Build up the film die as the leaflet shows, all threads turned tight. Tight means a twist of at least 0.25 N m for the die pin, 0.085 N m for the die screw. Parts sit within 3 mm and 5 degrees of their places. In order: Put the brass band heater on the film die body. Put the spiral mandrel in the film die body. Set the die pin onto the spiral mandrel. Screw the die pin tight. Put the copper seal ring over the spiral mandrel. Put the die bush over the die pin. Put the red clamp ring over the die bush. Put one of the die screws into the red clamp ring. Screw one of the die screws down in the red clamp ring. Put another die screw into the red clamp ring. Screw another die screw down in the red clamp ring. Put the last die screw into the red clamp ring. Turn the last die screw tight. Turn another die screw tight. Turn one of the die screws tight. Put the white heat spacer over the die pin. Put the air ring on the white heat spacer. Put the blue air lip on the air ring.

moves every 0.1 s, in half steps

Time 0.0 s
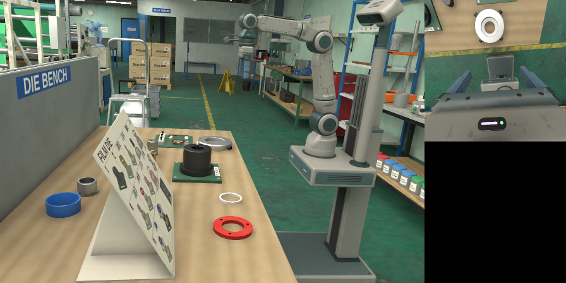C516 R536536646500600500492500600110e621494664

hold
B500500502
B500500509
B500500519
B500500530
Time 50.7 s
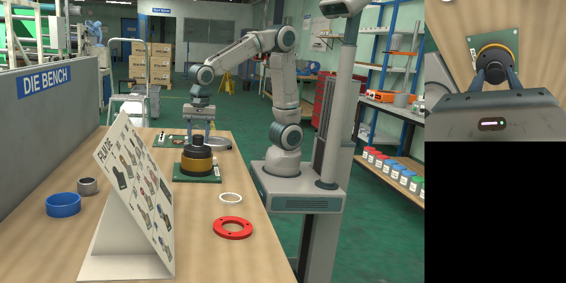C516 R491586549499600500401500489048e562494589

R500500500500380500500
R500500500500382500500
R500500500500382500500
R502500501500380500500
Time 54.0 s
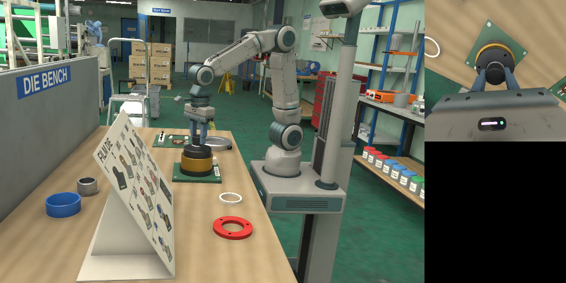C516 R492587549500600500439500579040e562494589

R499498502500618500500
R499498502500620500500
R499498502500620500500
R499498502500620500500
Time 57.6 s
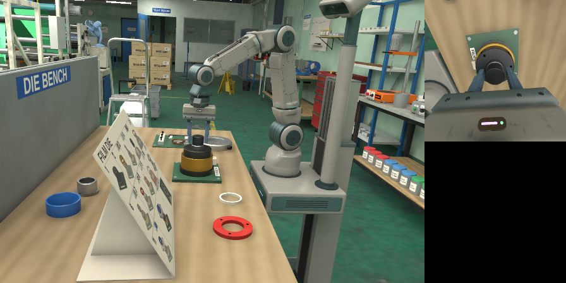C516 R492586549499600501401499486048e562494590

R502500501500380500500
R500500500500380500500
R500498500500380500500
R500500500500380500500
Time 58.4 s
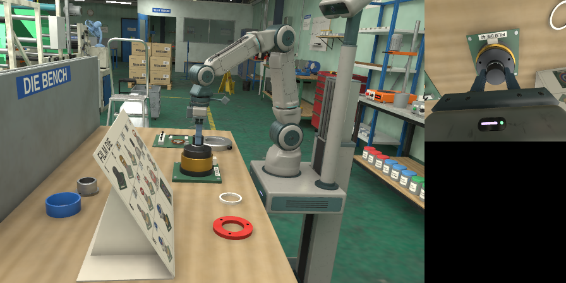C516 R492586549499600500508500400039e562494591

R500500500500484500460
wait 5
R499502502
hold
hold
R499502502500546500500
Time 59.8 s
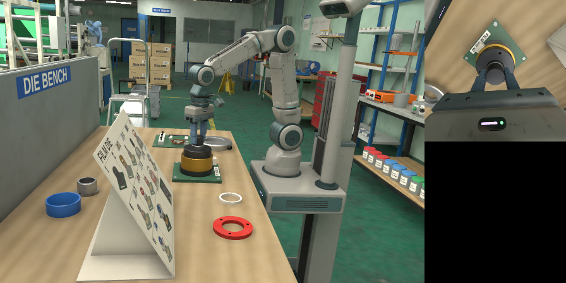C516 R492587549499600500433500426040e562494590

R499502502500622500500
R499502502500622500500
R499502502500620500500
R499502502500620500500
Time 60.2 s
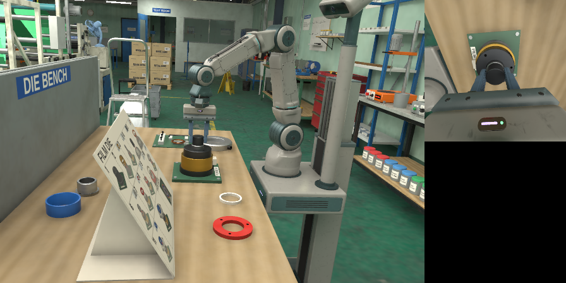C516 R492587549500600500400500502040e562494590

R499502502500620500500
R499502502500620500500
R499502502500618500500
R499502502500618500500
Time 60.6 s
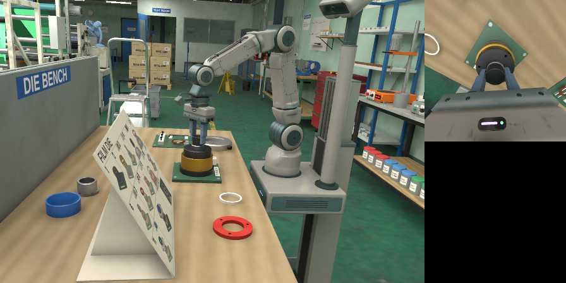C516 R491587549500600500436500576040e562494589

R499502502500620500500
R500502503500620500500
R500502503500620500500
R500502503500620500500
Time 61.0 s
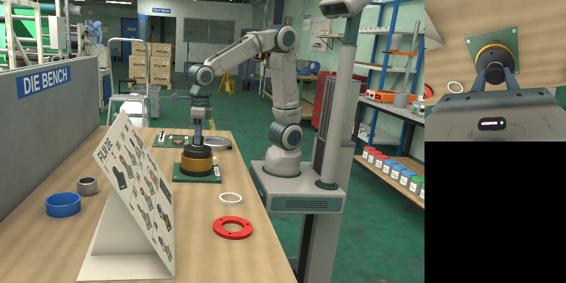C516 R491587549500600500516500599040e562494589

R500502503500620500500
R500502503500618500500
R500500503500618500500
R502500501500620500500
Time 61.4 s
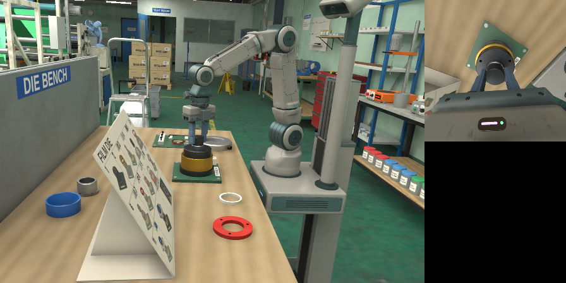C516 R491587549500600500584500554040e563494588

R502500501500620500500
R500500500500620500500
R500500500500616500500
R500500500500602500500
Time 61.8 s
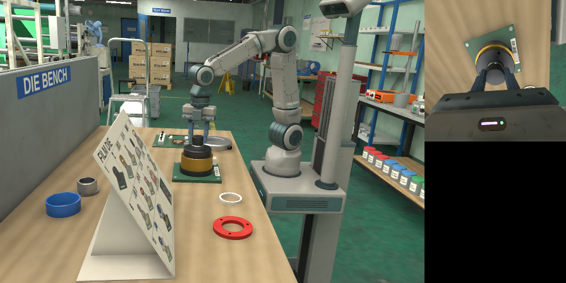C516 R492587549500600500597500475040e563494588

R500500500500580500500
R498500499500548500500
hold
R499500502500504500500
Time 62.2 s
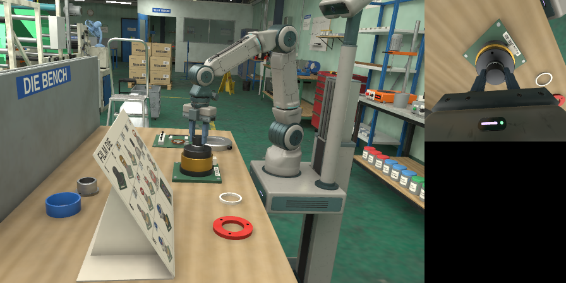C516 R492587549500600500586500449040e563494588

hold
R499500502500498500500
R499500502500478500500
R499500502500462500500
R500500500500490500500
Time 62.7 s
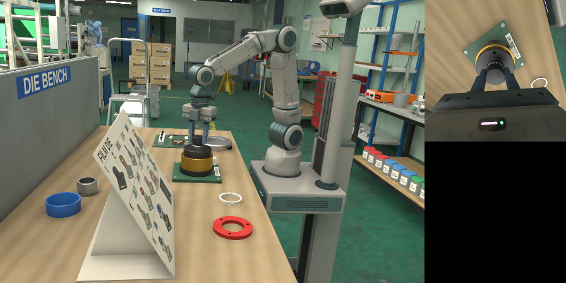C516 R492587549500600500592500461040e563494588

R500500500500532500510
R500500500500536500508
hold
hold
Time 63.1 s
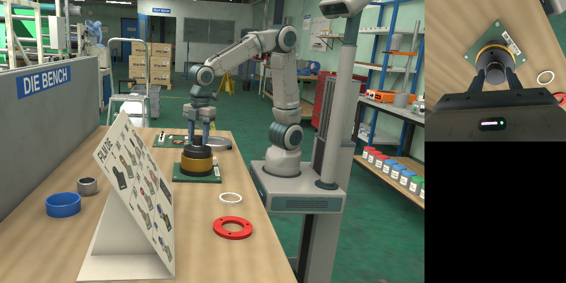C516 R492587549500600500584500446048e563494588

R500500500500494500500
R500500500500462500500
R500500500500428500500
R499500502500408500500
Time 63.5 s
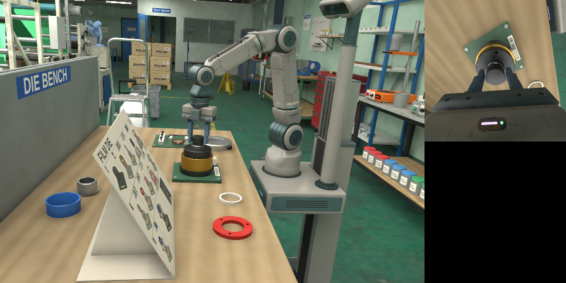C516 R492587549500600500597500476048e563494588

R500500500500404500500
R500500500500404500500
R500500500500404500500
R500500500500402500500
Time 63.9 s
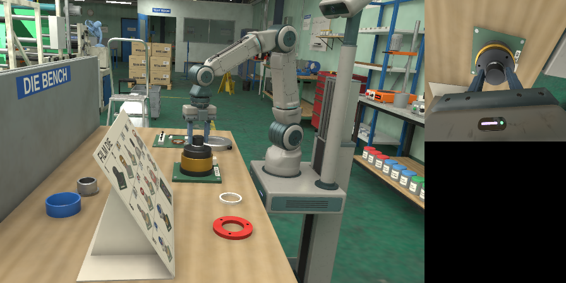C516 R492587549500600500590500544048e563494588

R500500500500404500500
R500500500500414500500
R500500500500430500460
R500500500500458500460
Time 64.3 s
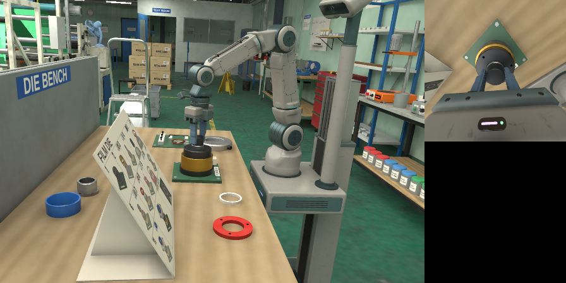C516 R491587549499600500552500585040e563494589

R500500500501484498461
hold
R500500500500496500500
R500500500500486500500
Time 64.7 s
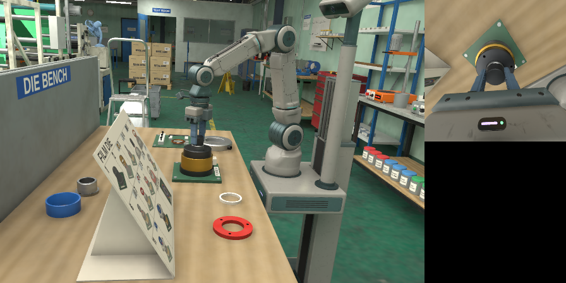C516 R491587549500600500549500587040e562494589

R500500500500480500500
R500500500500506500500
R502500501500538500500
R502500501500538500500
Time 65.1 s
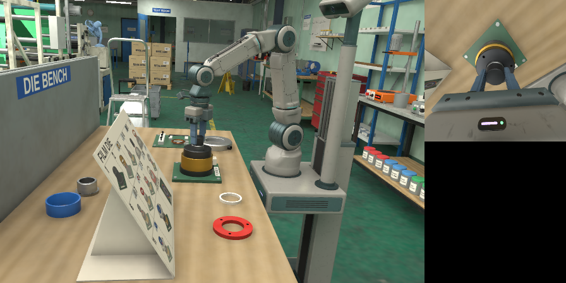C516 R492587549500600500557500582040e562494589

hold
R499500502500506500500
hold
R499500502500504500513
hold
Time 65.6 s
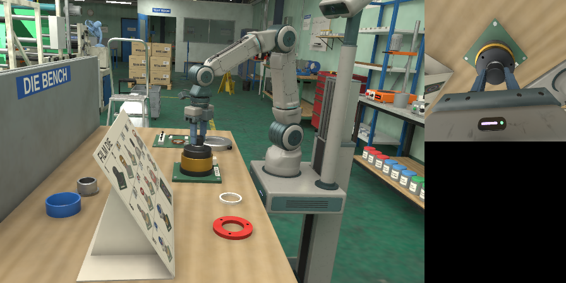C516 R492587549500600500560500580040e563494589

hold
hold
R500496500
R500478500
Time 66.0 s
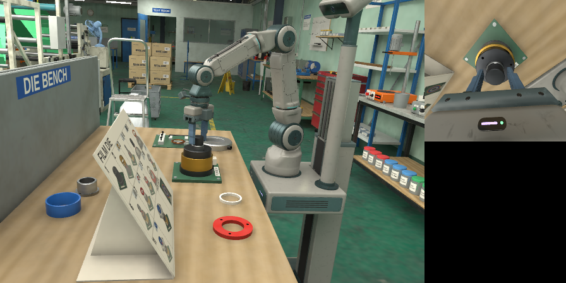C516 R491586549500600500561500580052e563494589

R500458503500500500532
R499448512500498500500
R492450527500494500500
R483466558500490500500
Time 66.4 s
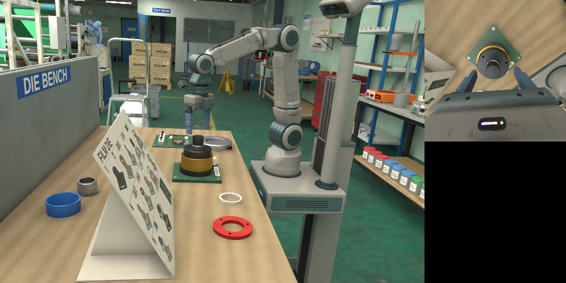C516 R490576553500600500558500581084e566493591

R475482587500486500500
R472498605500480500500
R471508609500478500500
R471516609500476500500
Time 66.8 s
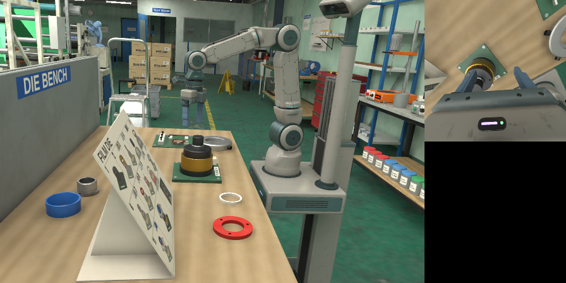C516 R485576575500600500546500589084e567493594

R469520608500474500500
R471524606503472500500
R471526606503472500500
R471530606502472501500
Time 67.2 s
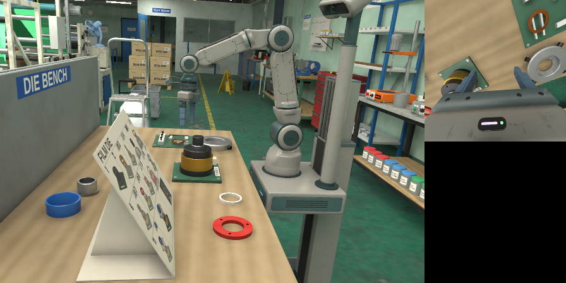C516 R478581597500600500528500596084e562494596

R471532606500472500500
R473536603500472500500e452512506
R471538602500472500500e447514509
R472544598502474501500
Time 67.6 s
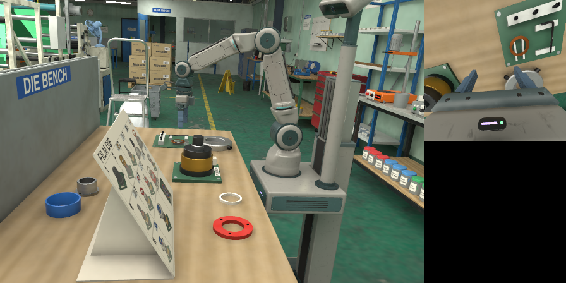C516 R473589618501600500508500600084e553496598

R471548599502478501500
R476556590502480501500
R478560577500484500500
R488558549500490500500
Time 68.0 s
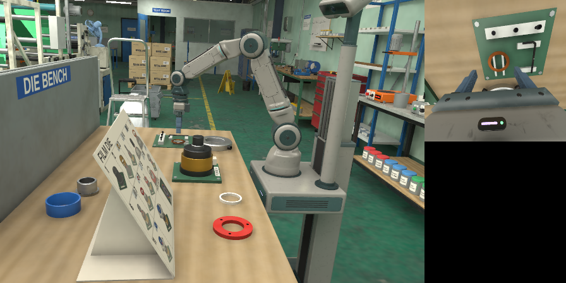C516 R468601636501600500495500600084e540501603

R494546524502494501500
R499524504
hold
hold
hold
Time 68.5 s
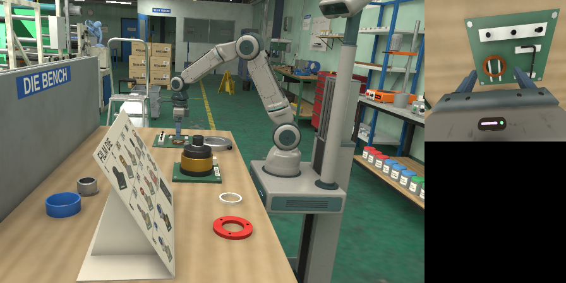C516 R467605637500600501494499600084e537503605

hold
R500526497
R500550497498500499500
R498544499
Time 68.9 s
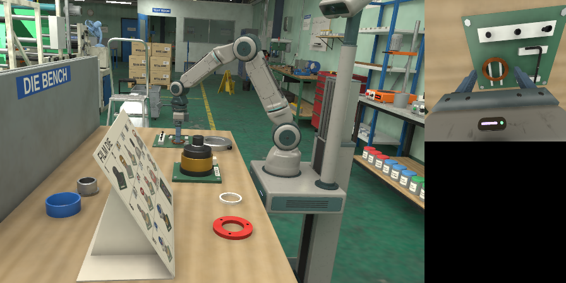C516 R467612637501600500494500600084e534504605

R500520500
hold
R500502500
hold
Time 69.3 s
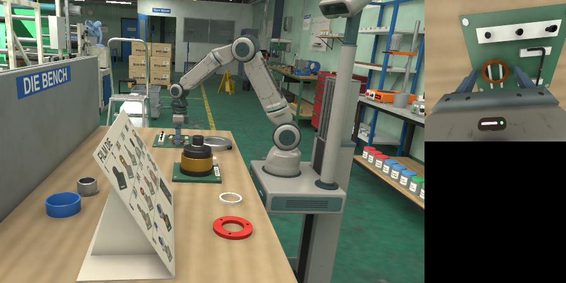C516 R467613637500600500494500600084e533505606

R500500500500500500460
R500500500500500500460
R500500500500500500460
R500500500500500500490
R500500500500500500490
R500500500500500500490
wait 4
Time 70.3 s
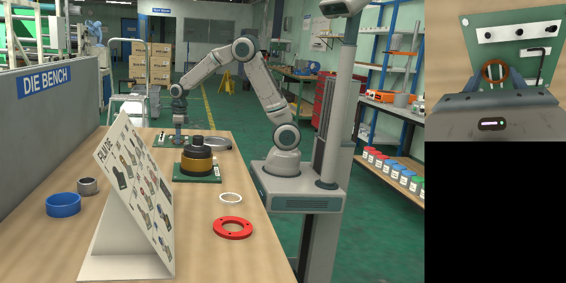C516 R467613637500600500494500600063e533505606

R501482498
R503462492
R509442472
R515434448
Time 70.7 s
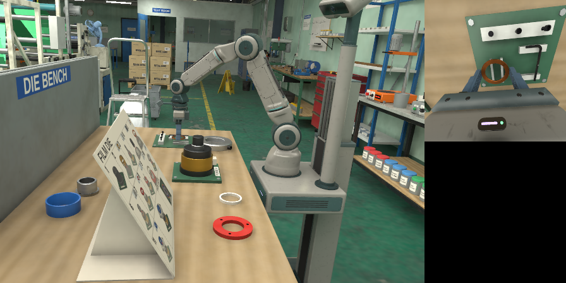C516 R468606634500600500494500600063e537502604

R521432425
R525438413
R525444406
R526448404
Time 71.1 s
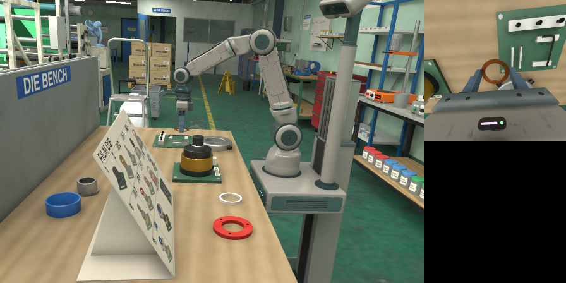C516 R473593617500600501494500600063e550497599

R528452402
R528456402
R527458400
R527460400
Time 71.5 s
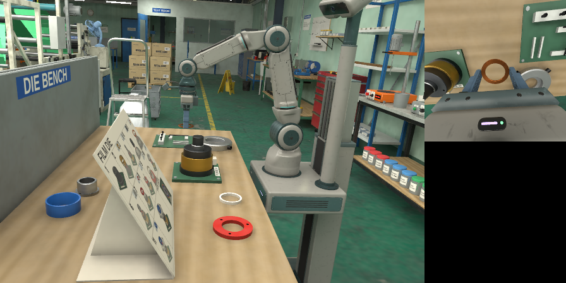C516 R478584597500600500494500600063e560494596

R529462398
R529466398
R528470395
R528472395
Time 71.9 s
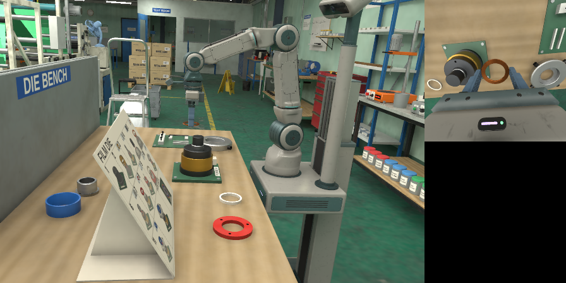C516 R484577576500600500494500600063e566493594

R528478395
R529486398
R524502410
R520516429
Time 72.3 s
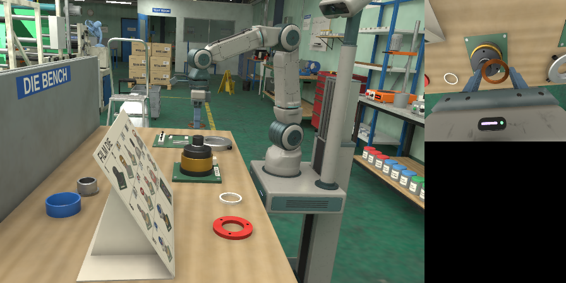C516 R490574555500600500494500600063e567493591

R510528457
R504532482
R501522498
hold
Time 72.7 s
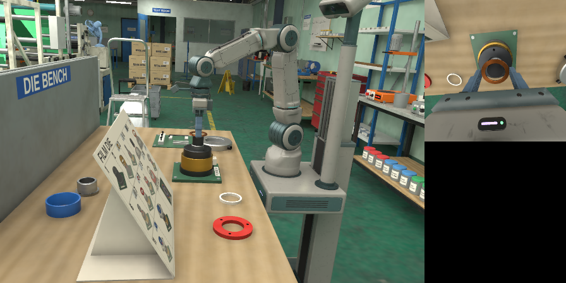C516 R491580549500600500494500600063e565493589

hold
hold
R500502500
R500504500
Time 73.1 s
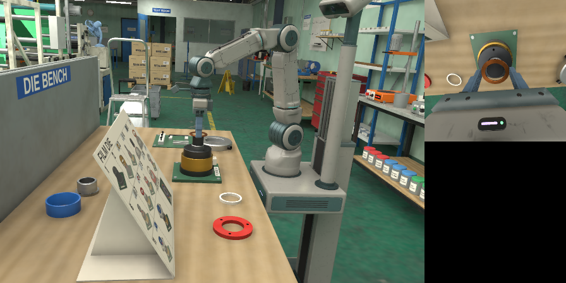C516 R492580549500600500494500600063e565493590

R500510500
R500518500
R500532500
R500542500
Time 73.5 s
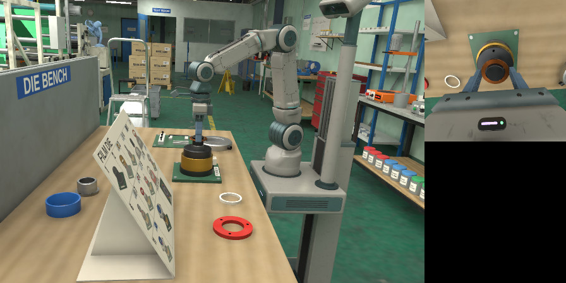C516 R492585549500600500494500600063e564494589

R500538500
R500528500
R500520500
R499518502
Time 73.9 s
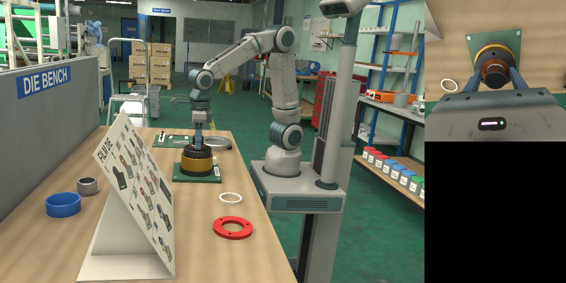C516 R492591549500600500494500600063e561494588

hold
R500504500
hold
R500500500
R500500500500500500516
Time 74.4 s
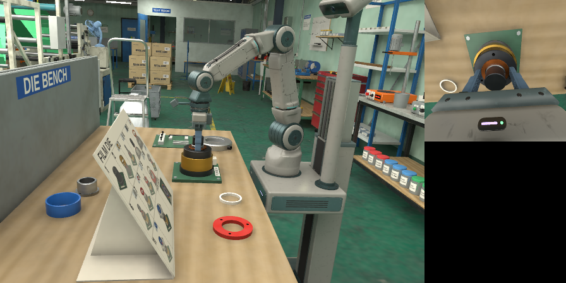C516 R492591549500600500494500600063e561494587

hold
hold
hold
R500498500
R500480500
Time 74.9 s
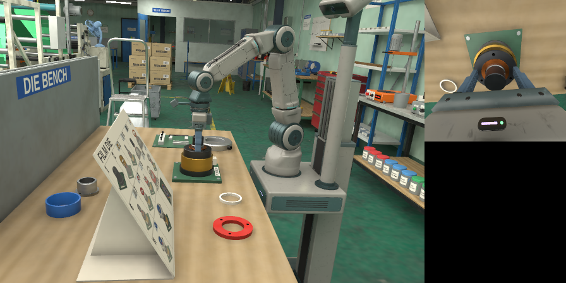C516 R492591549500600500494500600079e561494587

R500458500
R499438502
R493432502499498502505
R469442507499492504500
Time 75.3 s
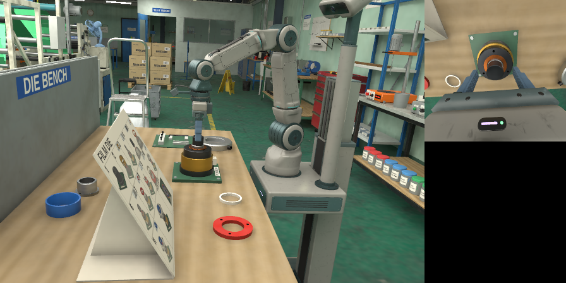C516 R491580549499600500493500600084e564493589

R442456513499486507500
R413472514500478510500
R396480510499472512500
R388490501496466515500
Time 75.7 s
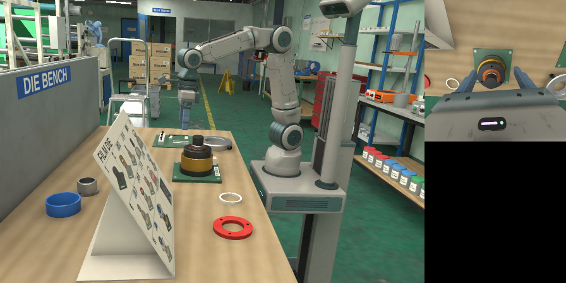C516 R475573552493600499479500598084e557495588

R387496493495464516500
R388500481494460518500
R391504471492458519500
R394510461490456520500
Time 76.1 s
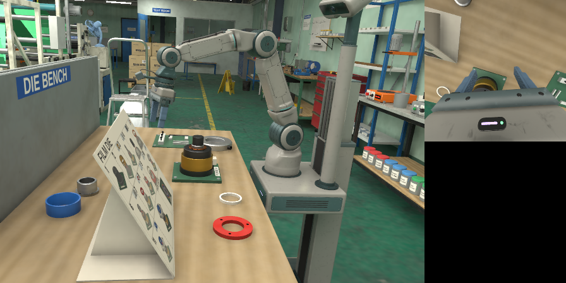C516 R452573548483598491452500588084e543500585

R397512450488456519500
R403516439486456517500
R412520431485456516500
R419524425483456515500
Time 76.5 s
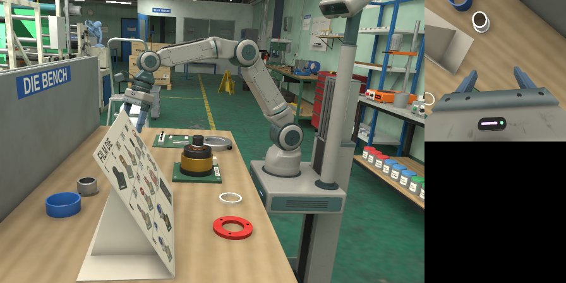C516 R432576537477594476427499569084e526510583

R424526418483456515500
R432532412483458512500
R443536407483460509500
R451542406484464508500
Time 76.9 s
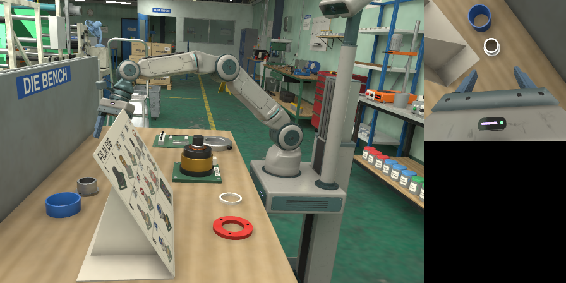C516 R418582519480589459410499544084e510526579

R460548408484466508500
R471558417485472506500
R480566431488476503500
R488560457492484501500
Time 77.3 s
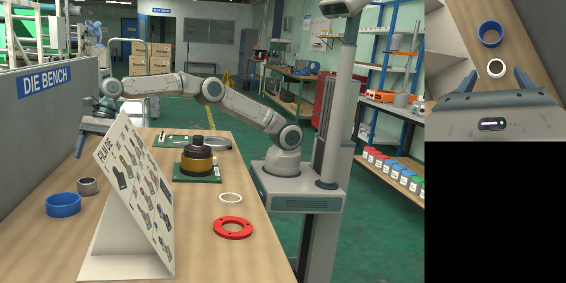C516 R411594502487584447403499523084e498547571

R495546481
R501522496499498502500
hold
R499500502
